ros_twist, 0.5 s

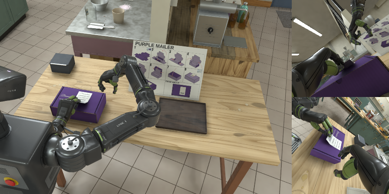R 537 -189 149, 0 -1 -100, 17 99 -1, 47, tips 15 16 124, 24 78 125, 6 78 125, -10 40 66, -21 39 59. L 459 -42 102, 88 -5 -47, -47 3 -88, 0, tips 15 -44 123, 23 -54 125, 6 -53 124, -10 -43 56, -22 -42 50. Base. Camera -384 -509 1051, 71 10 -70, 18 -98 5

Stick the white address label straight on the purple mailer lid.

right_twist: {linear: {x: -0.006, y: 0.045, z: -0.009}, angular: {x: 0.00, y: 0.00, z: 0.02}}
right_gripper: {position: 0.046}
right_thumb: {thumb_x: 0.000, thumb_y: 0.000, thumb_z: 0.000}
right_index: {index_x: 0.000, index_y: 0.000, index_z: 0.000}
right_middle: {middle_x: 0.000, middle_y: 0.000, middle_z: 0.000}
right_ring: {ring_x: 0.000, ring_y: 0.000, ring_z: 0.000}
right_little: {little_x: 0.000, little_y: 0.000, little_z: 0.000}
left_twist: {linear: {x: 0.000, y: 0.000, z: 0.000}, angular: {x: 0.00, y: 0.00, z: 0.00}}
left_gripper: {position: 0.000}
left_thumb: {thumb_x: 0.000, thumb_y: 0.000, thumb_z: 0.000}
left_index: {index_x: 0.000, index_y: 0.000, index_z: 0.000}
left_middle: {middle_x: 0.000, middle_y: 0.000, middle_z: 0.000}
left_ring: {ring_x: 0.000, ring_y: 0.000, ring_z: 0.000}
left_little: {little_x: 0.000, little_y: 0.000, little_z: 0.000}
cmd_vel: {linear: {x: 0.000, y: 0.000}, angular: {z: 0.000}}
